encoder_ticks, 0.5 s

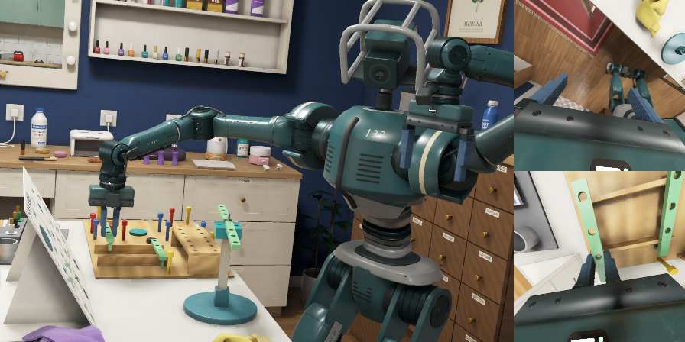R joints 88 62 -103 72 -86 75 -58, 506 -461 96, 1 0 -100, -93 37 -1, 17. L joints 13 128 13 114 -45 96 -153, 297 349 418, 0 0 -100, 0 -100 0, 110. Torso joints 412. Base. Camera 1362 1088 603, -65 -74 -17, -76 64 10
3052,2750,873,2870,1066,2903,1388,17,2194,3506,2192,3349,1540,3138,304,110,412,0,0,2048

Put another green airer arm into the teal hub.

3173,2731,901,3048,1077,3035,1335,0,2194,3507,2193,3347,1541,3140,303,110,410,0,0,2048
